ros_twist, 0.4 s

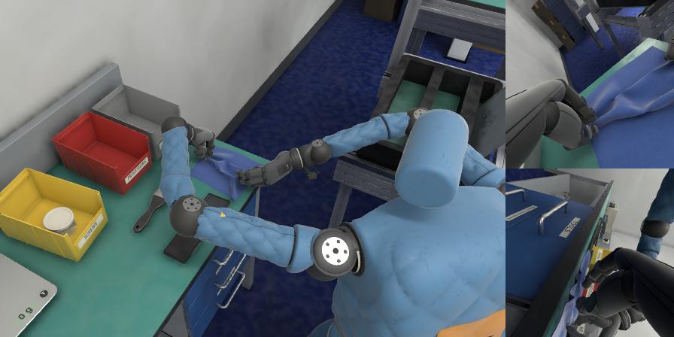R 531 314 31, 64 65 -41, -68 73 9, 28, tips 22 33 124, 25 65 125, 6 91 125, -17 91 121. L 650 426 16, 1 0 -100, -69 73 -1, 0, tips 16 -42 122, 24 -55 125, 6 -54 124, -13 -50 121. Camera -278 590 978, 64 -23 -73, -30 -95 3

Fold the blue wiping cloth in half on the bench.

right_twist: {linear: {x: 0.000, y: 0.000, z: 0.000}, angular: {x: 0.00, y: 0.00, z: 0.00}}
right_gripper: {position: 0.033}
right_thumb: {thumb_x: 0.000, thumb_y: 0.000, thumb_z: 0.000}
right_index: {index_x: 0.003, index_y: 0.026, index_z: 0.000}
right_middle: {middle_x: 0.000, middle_y: 0.000, middle_z: 0.000}
right_ring: {ring_x: 0.000, ring_y: 0.000, ring_z: 0.000}
left_twist: {linear: {x: 0.000, y: 0.000, z: 0.000}, angular: {x: 0.00, y: 0.00, z: 0.00}}
left_gripper: {position: 0.000}
left_thumb: {thumb_x: 0.000, thumb_y: 0.000, thumb_z: 0.000}
left_index: {index_x: 0.000, index_y: 0.000, index_z: 0.000}
left_middle: {middle_x: 0.000, middle_y: 0.000, middle_z: 0.000}
left_ring: {ring_x: 0.000, ring_y: 0.000, ring_z: 0.000}
